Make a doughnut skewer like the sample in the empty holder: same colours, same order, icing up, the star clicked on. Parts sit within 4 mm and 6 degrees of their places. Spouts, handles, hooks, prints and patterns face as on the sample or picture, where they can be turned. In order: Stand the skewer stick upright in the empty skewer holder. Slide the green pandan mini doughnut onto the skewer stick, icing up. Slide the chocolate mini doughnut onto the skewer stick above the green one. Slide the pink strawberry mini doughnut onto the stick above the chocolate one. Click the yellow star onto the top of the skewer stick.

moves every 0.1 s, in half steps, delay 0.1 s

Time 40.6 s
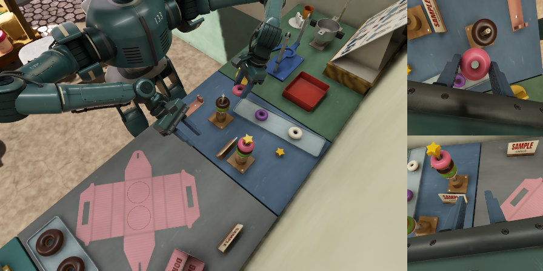C560 R494659345568564464453500411034e394594334 L529658395474596492471500596049e561611473

L479490503
hold
L500500500500498500500
hold
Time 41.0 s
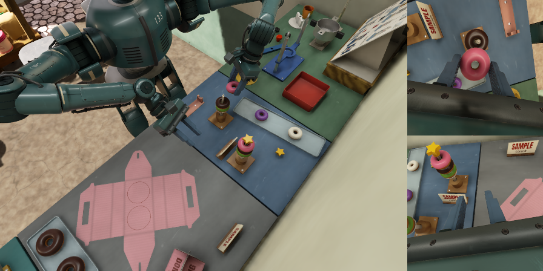C560 R494659345568564464453500411034e394594334 L526657396474596492470500595049e561610472

L502500500500500500500
hold
hold
L481500495
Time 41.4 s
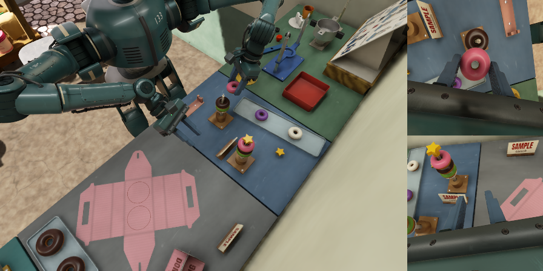C560 R494659345568564464453500411034e394594334 L527657396474596492470500595049e561611473

L463502490
L458510487
L461520488
L477538492e501504484
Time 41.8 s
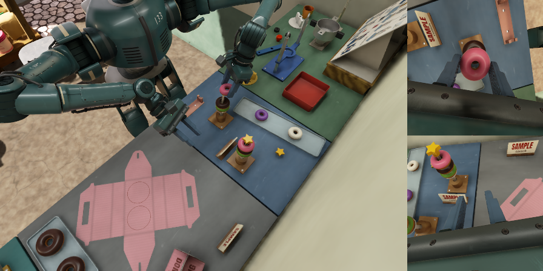C560 R494659345568564464453500411034e394594334 L518659393474596492470500595049e560610468

L492552497
L500548500
L502534500500500500520
L500516500
